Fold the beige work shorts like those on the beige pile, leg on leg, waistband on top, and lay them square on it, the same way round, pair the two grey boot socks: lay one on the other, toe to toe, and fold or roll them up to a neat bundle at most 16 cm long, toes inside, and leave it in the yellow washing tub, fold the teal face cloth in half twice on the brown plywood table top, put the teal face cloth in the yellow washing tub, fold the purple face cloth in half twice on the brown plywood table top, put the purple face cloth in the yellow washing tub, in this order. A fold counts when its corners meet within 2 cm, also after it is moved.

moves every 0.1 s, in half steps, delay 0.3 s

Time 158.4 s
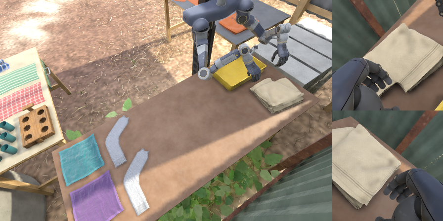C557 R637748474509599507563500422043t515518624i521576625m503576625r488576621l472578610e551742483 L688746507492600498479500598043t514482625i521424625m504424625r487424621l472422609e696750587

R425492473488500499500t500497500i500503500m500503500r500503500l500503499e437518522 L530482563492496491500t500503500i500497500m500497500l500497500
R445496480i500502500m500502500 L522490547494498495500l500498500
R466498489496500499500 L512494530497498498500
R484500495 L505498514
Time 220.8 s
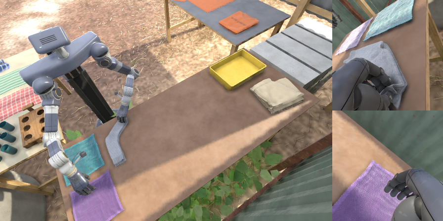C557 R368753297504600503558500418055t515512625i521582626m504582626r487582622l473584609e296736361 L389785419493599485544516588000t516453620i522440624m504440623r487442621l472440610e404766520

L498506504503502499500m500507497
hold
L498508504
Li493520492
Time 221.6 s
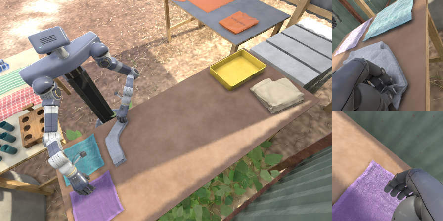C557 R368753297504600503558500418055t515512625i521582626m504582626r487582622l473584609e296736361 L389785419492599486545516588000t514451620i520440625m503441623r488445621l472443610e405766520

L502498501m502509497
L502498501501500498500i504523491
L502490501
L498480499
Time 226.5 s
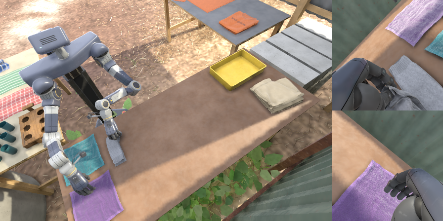C557 R368753296504600503558500418055t515512625i521582626m504582626r487582622l473584609e296736361 L387762371502600492467508594000t516449620i526442625m504440625r487446621l472445610e415745461

L500514469500488500500e485484472
L500516469500488500500
L500520469500490500500
L502526470500492500500
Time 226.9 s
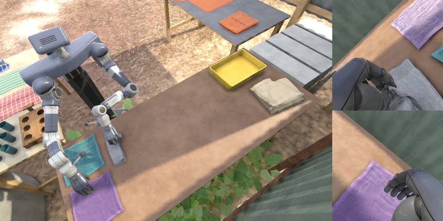C557 R368753296504600503558500418055t515512625i521582626m504582626r487582622l473584609e296736361 L386765363503600493457508590000t516449620i526442625m504440625r487446621l472445610e412742455

L504528470498494499500
L502526474498496499500
L501524480500496500500
L503518486500496500500
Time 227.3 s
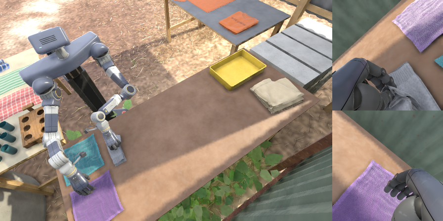C557 R368753296504600503558500418055t515512625i521582626m504582626r487582622l473584609e296736361 L386770357503600494451507587000t515449620i526442625m504440625r487446621l472445610e408741451

L501512489
L501506494
L500502500
hold
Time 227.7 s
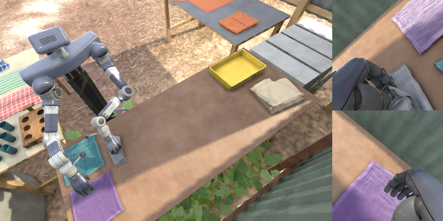C557 R368753296504600503558500418055t515512625i521582626m504582626r487582622l473584609e296736361 L387775352504600494449507586000t515449620i526442625m504440625r487446621l472445610e405741449

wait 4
L500496504
hold
L501498503
hold
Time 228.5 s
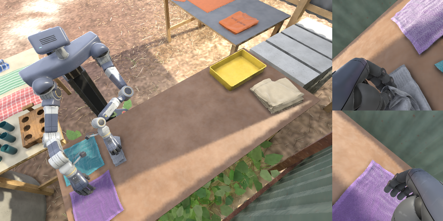C557 R368753296504600503558500418055t515512625i521582626m504582626r487582622l473584609e296736361 L387776351504600494449507586000t515449620i526442625m504440625r487446621l472445610e404741448

hold
L501498498
L501498494
L501498489500502500500
L500498487500504500500
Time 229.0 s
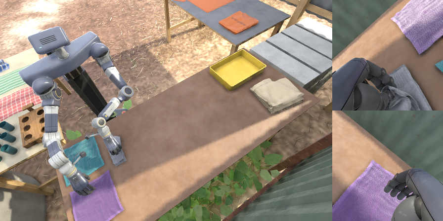C557 R368753296504600503558500418055t515512625i521582626m504582626r487582622l473584609e296736361 L387776351504600494449507586000t515449620i526442625m504440625r487446621l472445610e404741448

L500500487500506500500
L499502488
L501504489500504500500
L501506489
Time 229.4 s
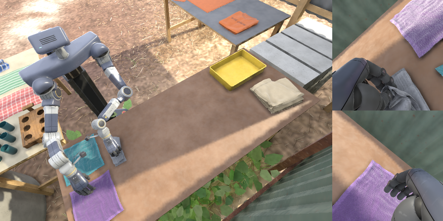C557 R368753296504600503558500418055t515512625i521582626m504582626r487582622l473584609e296736361 L387776348504600494452507587000t515449620i526442625m504440625r487446621l472445610e403739446

L501508494498504499500
L502508496
hold
hold
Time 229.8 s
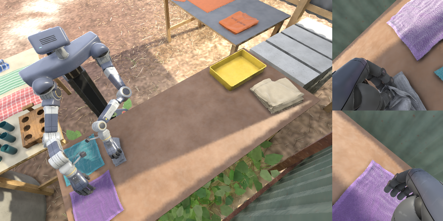C557 R368753296504600503558500418055t515512625i521582626m504582626r487582622l473584609e296736361 L387778345504600494454507589000t515449620i526442625m504440625r487446621l472445610e402739445

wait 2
L497498505
L496498509t503484491i494517493m500508497r500498500l500498500
L496498512t501504501i496506498m500502499r500494500l500494500
L497498510t500516504i497499500m500499500r500493500
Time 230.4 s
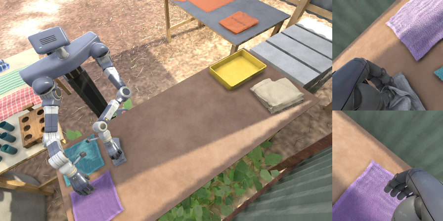C557 R368753296504600503558500418055t515512625i521582626m504582626r487582622l473584609e296736361 L387778345504600494454507589000t515449620i526442625m504440625r487446621l472445610e402739445

L497500510t501524505i498492500m500494500r500491500l500490500
L495500511t502518503i498495500m500497500r500496500l500496500
L495498511t501514501i499491500m500493500r500492500l501492500
L496498509t500503500i500498500m500498500r500497500l500497500
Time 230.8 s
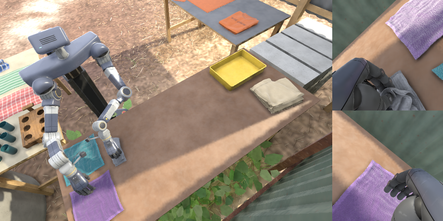C557 R368753296504600503558500418055t515512625i521582626m504582626r487582622l473584609e296736361 L387778346504600494454507589004t514459623i522441625m504439625r487440621l472439610e402740446

L496498509t500505500i500493500m500493500r500492500l500492500
L497498510t500502500i500497500m500497500r500496500l500496500
L498498508t500504500i500496500m500496500r500495500l500495500
Li500498500m500498500r500498500
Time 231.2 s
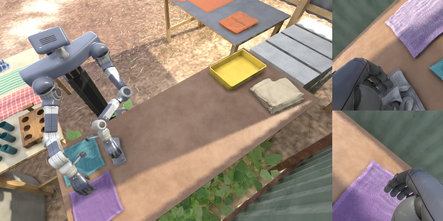C557 R368753296504600503558500418055t515512625i521582626m504582626r487582622l473584609e296736361 L385778348504600494454507589028t515475625i521432625m504432625r487432621l472430610e403741447

hold
hold
hold
hold
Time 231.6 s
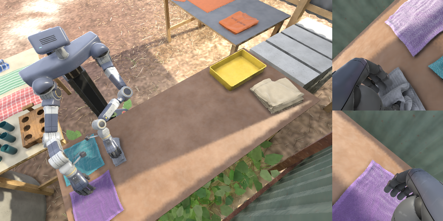C557 R368753296504600503558500418055t515512625i521582626m504582626r487582622l473584609e296736361 L385778349504600494454507589036t515479624i521428625m504428625r487427622l472425610e403741447

L499494502
L499488502
L501480503e505486494
L501474503
L501472503
L502474501
